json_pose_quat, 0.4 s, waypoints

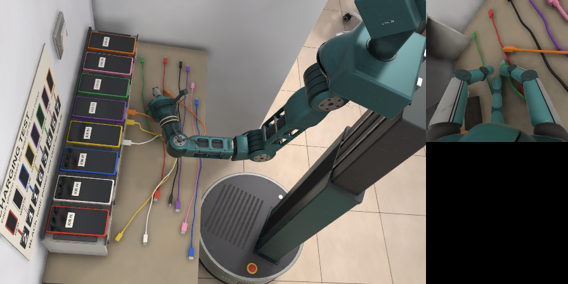R 543 -5 24, 53 -62 -57, -50 31 -81, 14, tips 0 -16 153, 12 7 152, -14 8 153. Base. Camera 205 733 1228, 7 -49 -87, -89 -41 17
{"arm": {"position": [0.543, -0.005, 0.024], "rotation": [0.122, -0.380, 0.801, -0.446], "gripper": 0.014, "thumb": [0.000, -0.016, 0.153], "index": [0.012, 0.007, 0.152], "middle": [-0.014, 0.008, 0.153]}, "base": [0.000, 0.000, 0.000]}

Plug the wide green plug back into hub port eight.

{"arm": {"position": [0.560, 0.005, 0.022], "rotation": [0.120, -0.385, 0.800, -0.445], "gripper": 0.016, "index": [0.015, 0.008, 0.153]}, "base": [0.000, 0.000, 0.001]}
